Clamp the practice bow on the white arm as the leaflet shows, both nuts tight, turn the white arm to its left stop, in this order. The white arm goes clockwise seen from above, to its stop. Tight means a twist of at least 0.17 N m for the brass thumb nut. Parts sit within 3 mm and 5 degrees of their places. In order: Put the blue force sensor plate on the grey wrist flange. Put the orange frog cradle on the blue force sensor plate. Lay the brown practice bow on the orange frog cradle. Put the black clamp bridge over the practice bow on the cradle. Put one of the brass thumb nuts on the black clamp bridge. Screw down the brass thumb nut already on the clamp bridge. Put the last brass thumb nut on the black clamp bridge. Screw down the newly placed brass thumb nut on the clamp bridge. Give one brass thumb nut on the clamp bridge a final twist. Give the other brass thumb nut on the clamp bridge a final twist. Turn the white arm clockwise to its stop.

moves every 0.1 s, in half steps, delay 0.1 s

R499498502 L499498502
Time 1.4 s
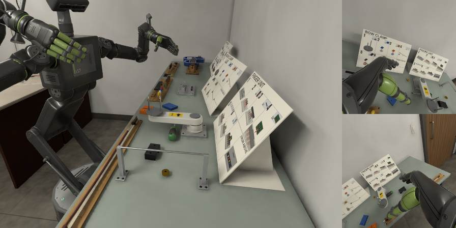C525 R427525422565555553558510419096t515488623i521606624m504606625r487607622l472604602e338558402 L494541544514553416402497482096t515512623i521394624m504394625r487393622l472396602e447564638

R499492502 L499492502
R498478501e500482500 L499480502e500482500
R498462501e502466501 L498464499e500464500
R500452500e498452499 L498450499e502454499
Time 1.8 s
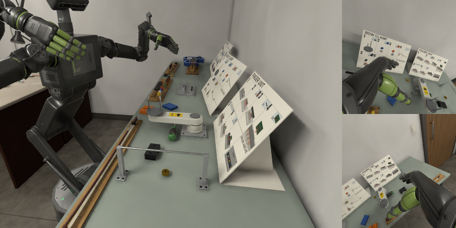C525 R426520423565554553558510419096t515488623i521606624m504606625r487607622l472604602e338554402 L494536544514553416402497482096t515512623i521394624m504394625r487393622l472396602e447560638

R500450500e494446498 L500448500e505456497
R500452500e496452499 L499454502e502458499
R499458502e500460500 L498460501e500462500
R498468501e506474502 L498468501e495464503
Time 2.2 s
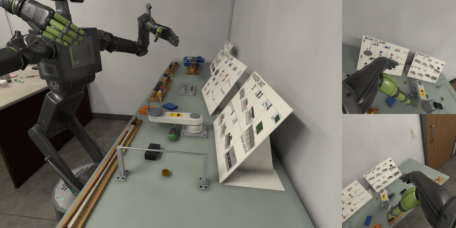C525 R427510422565555553558510419096t515488623i521606624m504606625r487607622l472604602e337543402 L494526544514553416402497482096t515512623i521394624m504394625r487393622l472396602e448550637

R498484501e510492503 L499482502e492476506
hold
hold
hold
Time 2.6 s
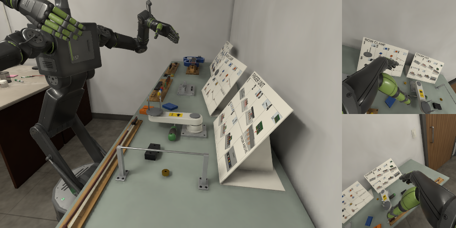C525 R427509422565555553558510419096t515488623i521606624m504606625r487607622l472604602e338542402 L494525544514553416402497482096t515512623i521394624m504394625r487393622l472396602e446547638

hold
hold
Lr500501500
Li501500500m501500500r500518501l500505503
Li502500500r501547490l503533506
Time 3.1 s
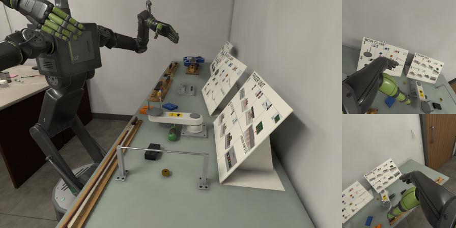C525 R427509422565555553558510419096t515488623i521606624m504606625r487607622l472604602e338542402 L494525544514553416402497482096t515512623i521394624m504394625r487398622l472397603e446547638

L498498501i502500500m502500500r502562461l507560489
Lr502543450l507556460
Lr501516458l502528455
Lr501502481
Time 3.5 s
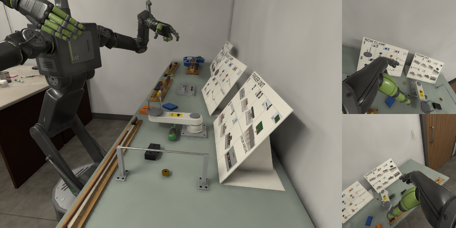C525 R427508422565555553558510419096t515488623i521606624m504606625r487607622l472604602e338542402 L494525544514553416402497482096t515512623i523394624m506394625r490459573l478462571e446547638

Ll501500492
Lr500500498l501500498
Rr500499500 Lr500500499l501500498
Ri501500500m501500500r500482501l500495503
Ri502500500r501452490l503467506 Ll500500498
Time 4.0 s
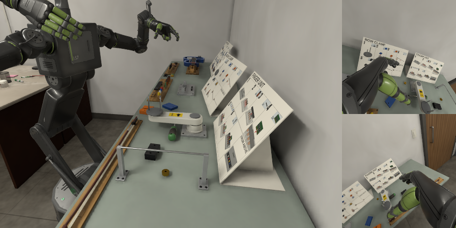C525 R427508422565555553558510419096t515488623i521606624m504606625r487605622l472604602e338542402 L494525544514553416402497482096t515512623i523394624m506394625r490460566l479461562e446547638

Ri502500500m502500500r502438461l507440489
Rr502457450l507444460
Rl502472455
Rr501498481
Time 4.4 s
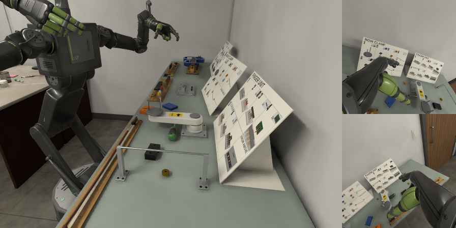C525 R427508422565555553558510419096t515488623i523606624m506606625r489540579l478538579e338542402 L494525544514553416402497482096t515512623i523394624m506394625r490460566l479461560e446547638

Rl501500492
R498498499t500504501i500494501m500495500r500500495l501500496 L498500499t500496501i500506501m500505500
R505508491493500496500t500512501i500485501m500488500 L499516496507504498500t500495501i500508501
R512522479482500491500t500512501i501486501m500488500 L501536488516510494500m500505500
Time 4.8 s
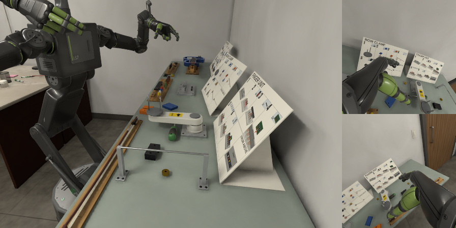C525 R427509422565555552558509419096t515490624i523601625m506603625r490540567l479539561e339544402 L494525544514553416402497482096t515510624i523399625m506397625r490460566l479461560e447548638

R522540460468502487500t500513500i501489500m500488500l500500499 L504564478529518492500t500495500m500505500
R531556444459504484500t500512500i500489500m500488500 L507586469541526489500t500492501i500502500m500503500r500500499l500500499
R537566436449504483500t500513500i500489500m500488500 L509602463548532487500t500497500i501500500m500502500r500500499
R538572432439506487500t500513500i500489500m500488500 L509612461550536485500r500499500
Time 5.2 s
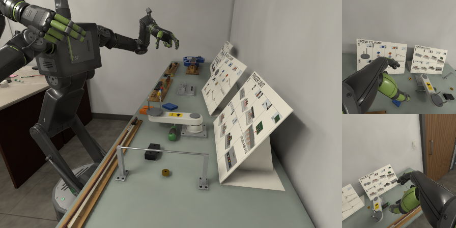C525 R433519412571560537557482420063t515507624i524584626m506587625r490540566l479539560e343562408 L496541539506572431400507499085t515502625i523403625m506402625r490460566l478461560e449552634

R538570434436510492500t500511500i500494500m500488500 L509612461550540485500r500500501
R537568438434512498500t500508500i500494500m500495500 L507612460552544486500
R536564442433512501500t500502500i500496500m500495500 L505610462550548485500
R537562442434512506500t500498500i500499500m500499500 L505606462548550487500
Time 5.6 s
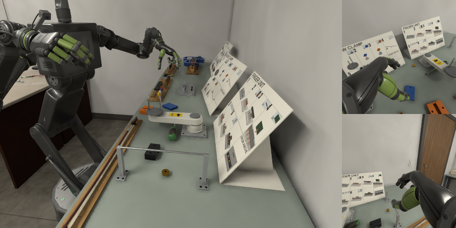C525 R441535396574567501551444435040t515520624i524574626m506575625r490540566l479539560e340574416 L498567531498593463407511534086t515503624i524403625m506402625r490460566l478461559e455558624

R533556449439510509500t500504499i500497499m500496499r500500499l500500499 L506598466543548487500
R529550456447508512500t500502500i500499500m500499500r500501500l501500500 L504586470537544488500
R522536469460506509500t500504500i500497500m500498500r500501500 L502566478527536491500
R514524481473504507500t500500501i500501500m500501500r500500501 L500542485518524495500
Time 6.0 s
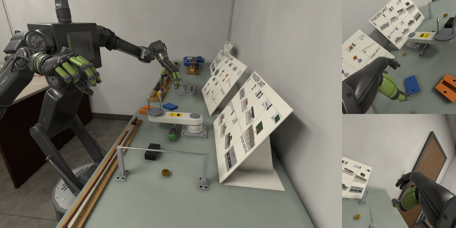C525 R448548384568566468554425461035t515522624i524572625m506572625r490540566l479539560e340577418 L499588525498600493425503566086t515503624i524403625m506402625r490460566l478461559e459562614

R505510491484502504500i500501500 L497520495509512496500
Rt500499500
hold
R499496502 L499498502
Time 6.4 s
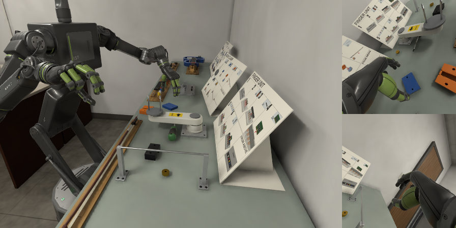C525 R449550381566564461556423468036t515522625i524572625m506573625r490540566l479539560e340578419 L499592524500600500431500572086t515503624i524403625m506402625r490460566l478461559e460563612

L499500502
R499498502 L503512503
L507526504
L505546506
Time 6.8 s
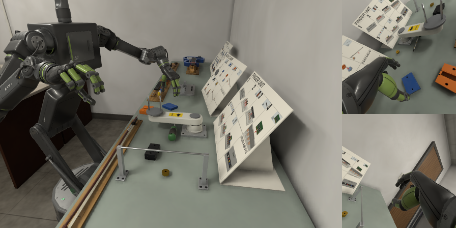C525 R449550381566564461555423468036t515521624i524572625m506573625r490540566l479539560e340578419 L500594524500600500431500572086t515503624i524403625m506402625r490460566l478461559e459564612

L503562505
L501564504
L499554502
L499542502
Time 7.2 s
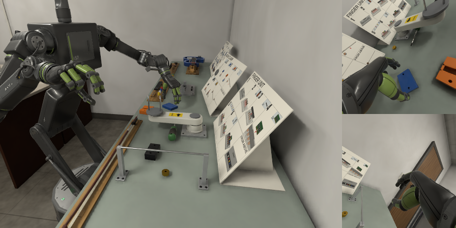C525 R449550381566564461555423468036t515521624i524572625m506573625r490540566l479539560e340578419 L501607524500600500430500572086t515503624i524403625m506402625r490460566l478461559e456569613

L498530501
L498514501
hold
hold
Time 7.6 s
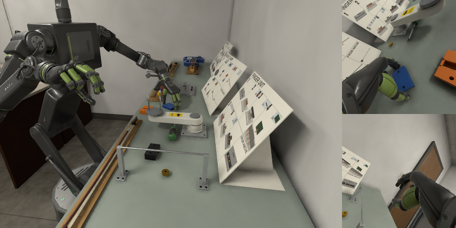C525 R449550381566564461555423468036t515521624i524572625m506573625r490540566l479539560e340578419 L501613524500600500430500572086t515503624i524403625m506402625r490460566l478461559e455570612

hold
hold
hold
L499496504
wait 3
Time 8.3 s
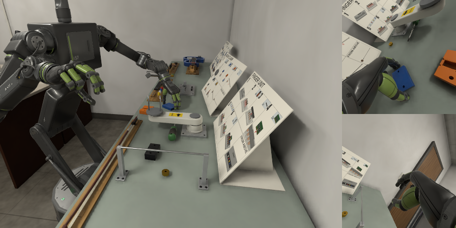C525 R449550381566564461555423468036t515521624i524572625m506573625r490540566l479539560e340578419 L501613524500600500430500572086t515503624i524403625m506402625r490460566l478461559e455570613

L500500500t500497500i500501500m500501500
Lt500491501i499504501m500504500r500500498l501500499
Lt500494500i500511500m500511500r500500499l501500500
Lt500495500i500511500m500511500
Lt500502500i500502499m500505500r500500501l500500501
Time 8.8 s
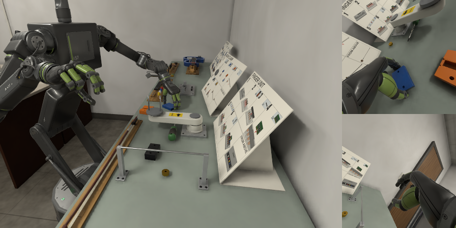C525 R449550381566564461555423468036t515521624i524572625m506573625r490540566l479539560e340578419 L501613524500600500430500572070t515497624i524412626m506411625r490460565l479461559e455570612

Lt500496500i500499500
Lt500486500i499503500m500503499r500500498l500499499
Lt500478499i499509500m500508499r500500497l501500497
Lt501478499i499510500m500511499r500500497l501500497
L499496502t501478498i500512499m500514498r500500497l501500497
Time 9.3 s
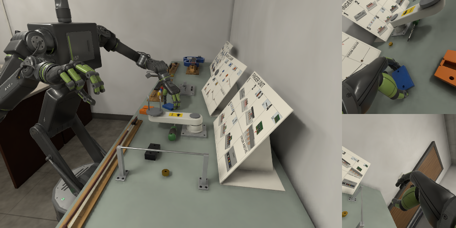C525 R449550381566564461555423468036t515521624i524572625m506573625r490540566l479539560e340578419 L501613524500600500430500572067t515494624i523412625m506412625r490460564l479461557e455570613

L499480502i500512500r500500497
L500460506500498500500r500500497l500500498
L501436517500492500500m500512498r500500497l500500498e514472510
L502414528500484500500t501479499i499510500m500511499l500500498e514462517
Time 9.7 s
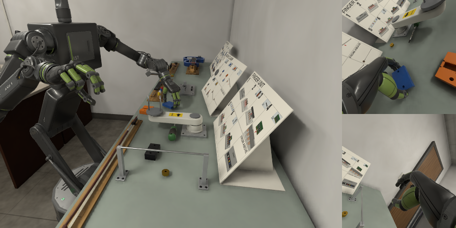C525 R449550381566564461555423468036t515521624i524572625m506573625r490540566l479539560e340578419 L501608525500600500430500571067t515494624i524413625m506413625r490460560l479461555e456567614

L503400538500478500500t501480499r500499497l500499498
L504396545500474500500
L505394549500472500500l500499499
L504394551502474501500i499509500r499499499l500499499
